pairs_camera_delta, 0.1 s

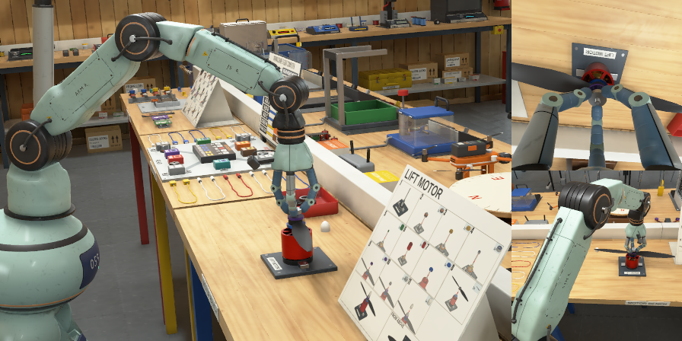R 85 82 1797, 6 97 25, 17 -26 95, 21, tips 0 -17 146, 17 7 146, -17 10 146. Base. Camera 662, -6 -97 -25

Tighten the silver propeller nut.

position x=+1 y=+0 z=+1 rotation rx=+1.7 ry=+26.6 rz=+6.8 grip=-15 thumb thumb_x=+0 thumb_y=+11 thumb_z=-5 index index_x=-18 index_y=-6 index_z=-8 middle middle_x=+13 middle_y=-9 middle_z=-7 | base forward=+0 left=+0 turn_left=+0.0
